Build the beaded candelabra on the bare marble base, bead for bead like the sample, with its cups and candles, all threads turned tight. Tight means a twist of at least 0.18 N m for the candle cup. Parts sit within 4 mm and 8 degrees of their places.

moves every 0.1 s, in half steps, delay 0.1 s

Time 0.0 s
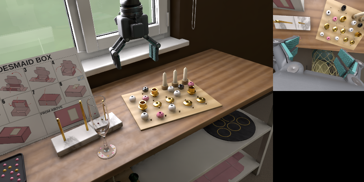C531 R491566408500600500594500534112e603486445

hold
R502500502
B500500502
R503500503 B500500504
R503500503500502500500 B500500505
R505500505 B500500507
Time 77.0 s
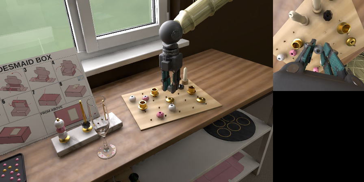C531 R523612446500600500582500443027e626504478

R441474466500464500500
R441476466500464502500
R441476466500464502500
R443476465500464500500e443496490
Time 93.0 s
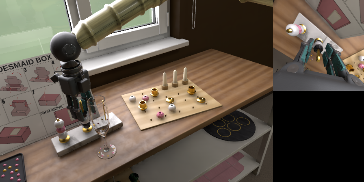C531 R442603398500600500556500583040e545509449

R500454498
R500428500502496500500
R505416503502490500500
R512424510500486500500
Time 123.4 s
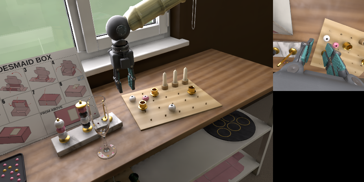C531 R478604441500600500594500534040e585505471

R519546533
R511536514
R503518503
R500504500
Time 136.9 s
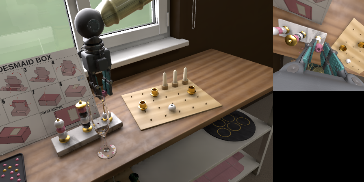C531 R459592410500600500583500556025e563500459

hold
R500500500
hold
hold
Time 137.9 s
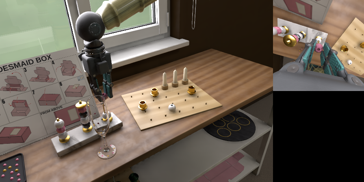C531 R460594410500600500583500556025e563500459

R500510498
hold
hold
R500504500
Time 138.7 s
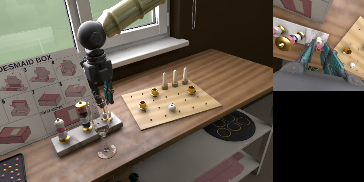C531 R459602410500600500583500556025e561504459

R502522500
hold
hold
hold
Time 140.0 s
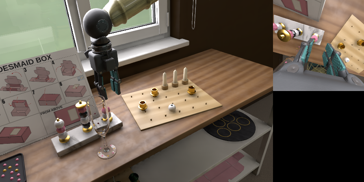C531 R467591412499600500583500556040e569498462

R599522523
R602526525
R602532525
R600536525e589518532
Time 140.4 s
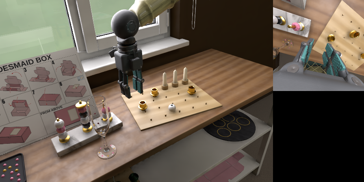C531 R488596417499600500583501556040e587498470

R599538523e586526528
R597542524
R591544521
R580544518
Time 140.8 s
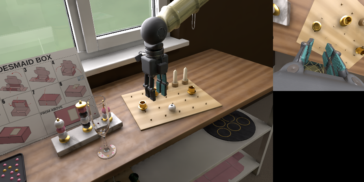C531 R509604422499600500583501556040e607502476

R556540512
R530530508
R513518503
hold
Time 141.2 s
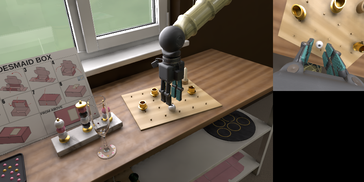C531 R522613425499600500583501556040e618507479

hold
hold
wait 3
R498498498
hold
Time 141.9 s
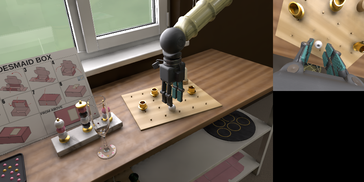C531 R523614426500600500583500556040e618507479

hold
hold
R500520498
R498538498
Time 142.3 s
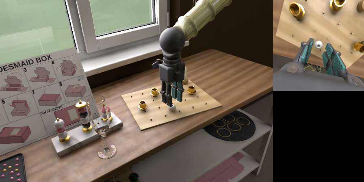C531 R522614426499600500583500556040e618507479

R498540498
R500530500e495520503
R502516498
hold
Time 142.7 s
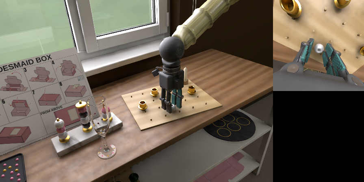C531 R522622425500600500583500556040e615511479

hold
R500498500500500500475
hold
hold
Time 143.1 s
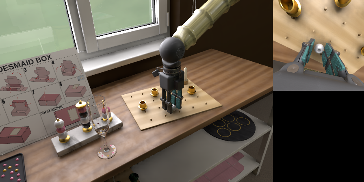C531 R522622425500600500583500556027e615511479

hold
hold
hold
R496480499
R489462496
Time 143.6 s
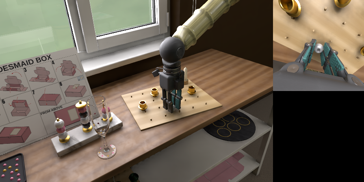C531 R522622425500600500583500556026e615511479

R467450491
R443448484
R422450482
R413456478e424482482
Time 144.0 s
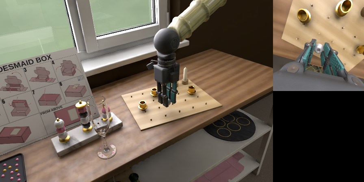C531 R513611423500600500583500556026e606504477

R411458478
R411458478
R411458478
R411458478
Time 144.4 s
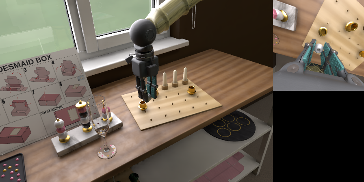C531 R494601419500600500583500556026e590500472

R411458478
R411460478
R411460478
R418464479
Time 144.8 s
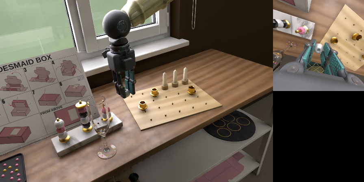C531 R474592414500600500583500556026e574497464

R431482482
R446500487
R468518493
R485526497
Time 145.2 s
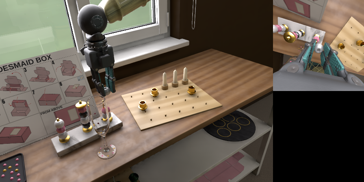C531 R460589411500600500583500556026e564498459

R498518498
hold
hold
R500498498
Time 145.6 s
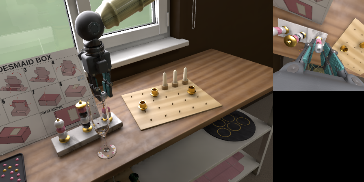C531 R459593410500600500583500556026e563499459

hold
hold
R500500500
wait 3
R502500498
R502502498
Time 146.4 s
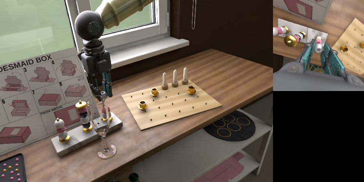C531 R459593410500600500583500556026e563499459

R502506498
R502510498
R500512500
R500510500
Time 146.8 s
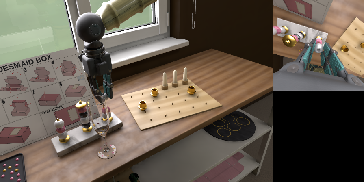C531 R459595410500600500583500556026e562500459

R500510500
R500512498
R500512498
R500510500
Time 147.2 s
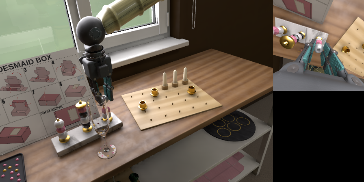C531 R459597410500600500583500556026e562501459

R500510500
R500510500
R500510500
R500510500
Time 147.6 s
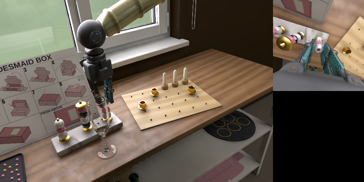C531 R459599410500600500583500556026e561502459

R500510500
R500510500
R500508500
hold
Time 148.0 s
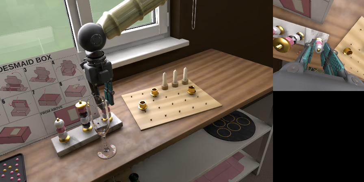C531 R459602410500600500583500556026e561504459

hold
R502500498500500500514
hold
R500500500
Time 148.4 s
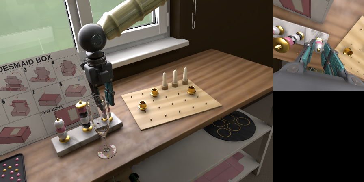C531 R459602410500600500583500556036e561504459

hold
hold
hold
R500476500
R500452500
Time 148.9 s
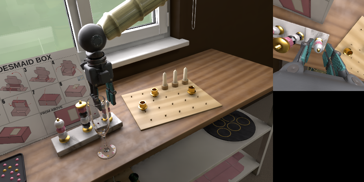C531 R459602410500600500583500556040e561503459

R507438503
R516442507
R531468518
R545500527e544502525
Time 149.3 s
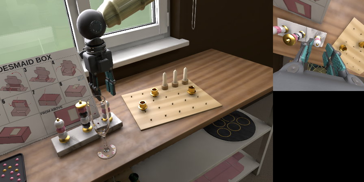C531 R461590411500600500583500556040e565498460

R561532538e554518533
R569552544e559526536
R575560545
R577562545
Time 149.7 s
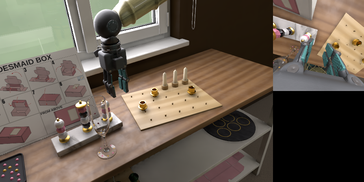C531 R473596419500600500583500556040e577500467

R572560542
R563556537
R545548527
R526534515
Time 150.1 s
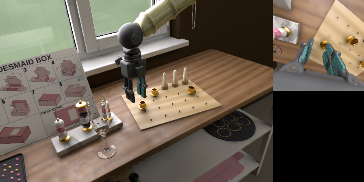C531 R490610429499600500583501556040e592507474

R511518506
hold
hold
hold
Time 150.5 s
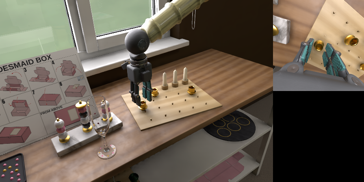C531 R493614430500600500583500556040e593508475

hold
R500512500
R502524502
R502526502
R500518500
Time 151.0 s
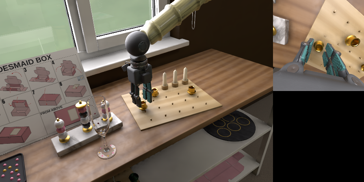C531 R493616430500600500583500556040e593509475

R500508498
hold
R500500500
R500500500500500500471
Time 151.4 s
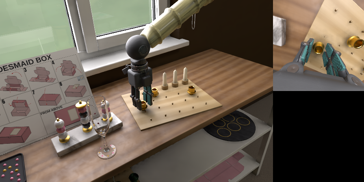C531 R493619430500600500583500556040e592511475

hold
hold
hold
hold
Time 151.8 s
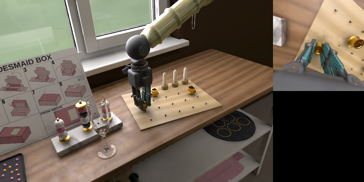C531 R493619430500600500583500556024e592511475

hold
R498478498
R490456494
R474436483
R457430471e470470484
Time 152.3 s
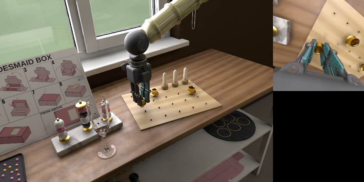C531 R490611429499600500583500556024e591506474

R443428463e454470477
R436432459e445472473
R431436456e438472468
R429440454e437474467
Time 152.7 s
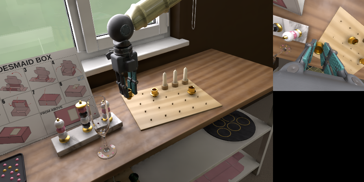C531 R479597421500600500583500556024e583501470

R426444453e435478463
R424448451
R421452450
R419460448
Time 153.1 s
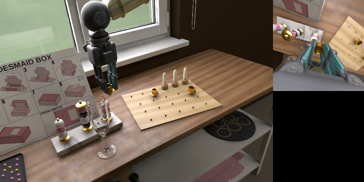C531 R462585411500600500583500556024e569496462

R419468448
R417474446
R414482445
R414490445
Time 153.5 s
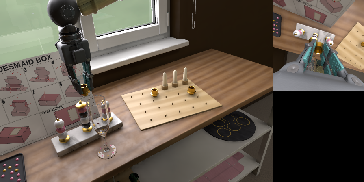C531 R442578398501600500583500556024e548495447

R421502448
R431512454
R445532465
R464550477
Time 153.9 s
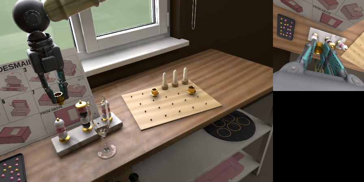C531 R426581388501600500583499556024e534500435

R481552490
R493540497
R500522500
hold
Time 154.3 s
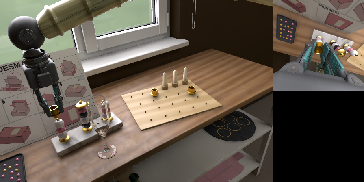C531 R424590387500600500583500556024e531504433

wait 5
R502500500
hold
hold
hold
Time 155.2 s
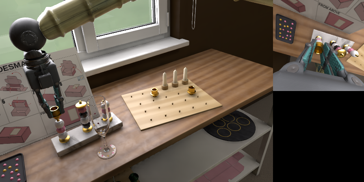C531 R424590387500600500583500556024e531505434

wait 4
R502502498
R502506498
R502508500
R500508500
R500506500
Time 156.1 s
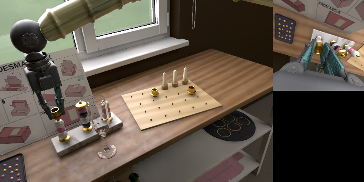C531 R424591387500600500583500556024e531505434

R500506500
R500504500
hold
hold
R500504500500542500500
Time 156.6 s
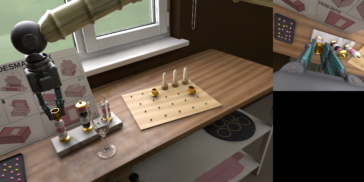C531 R424592386500600500583500556024e531506434

R500502500500586500500
R500502500502602500500
R500502500502602500500
R500502500500602500500
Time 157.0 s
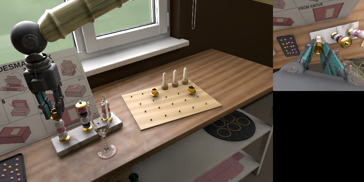C531 R424592386500600500600500498024e530503432

R500502500500602500500e496468482
R500500500502602500500
R500500500502604500500
R500500500500606500500
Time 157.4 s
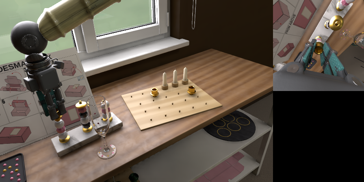C531 R424592386500600500570500429024e530496429

R498500500500608500500
R498500502502606500500
R498500502502606500500e496464472
R498500502500606500500
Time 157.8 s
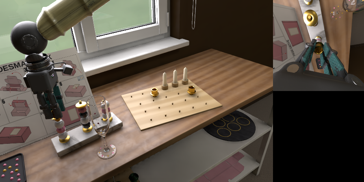C531 R424592386500600500487500401024e528488423

R498500502502608500500
R498500502502608500500
R498500502500606502500e493462460
R498500502502606502500
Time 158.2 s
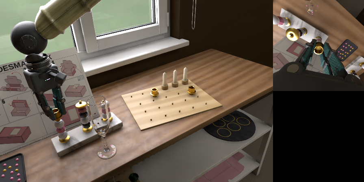C531 R424592386500600500419500441024e527481416

R498500502502608500500
R498498502500608500500
R498498502502606502500e491464449
R498498502502606502500
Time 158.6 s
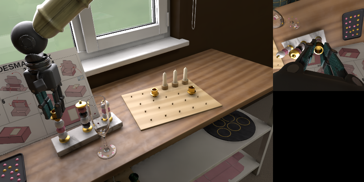C531 R424592386500600499400500509024e526476409

R498498502502606502500e490468443
R498498502502574500500
R498498502502532500500
hold
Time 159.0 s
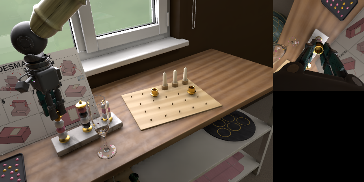C531 R424593386500600500425500567024e524470399

hold
R500500500500500500500
hold
hold
hold
R500500500500500500500
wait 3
R500500500500500500512
hold
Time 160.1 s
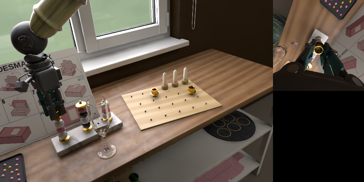C531 R424593386500600500426500567024e524470399

hold
hold
R500500500500496500500
R502500498500464500500e509526549
